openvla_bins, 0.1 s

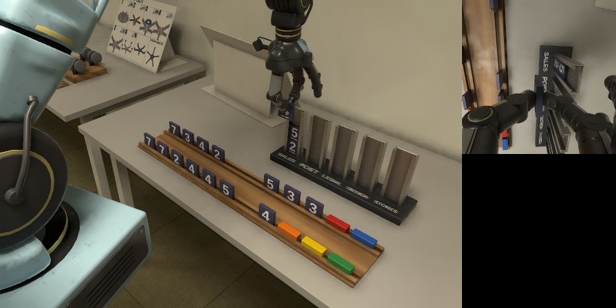R 146 -134 1004, 8 78 62, 69 -49 53, 2, tips 0 -14 175, 30 97 175, 0 11 177, -30 95 176. Camera 678, 0 -83 -56

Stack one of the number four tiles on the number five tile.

136 119 135 128 128 128 0 128 128 128 128 128 128 128 128 128 128 128 128
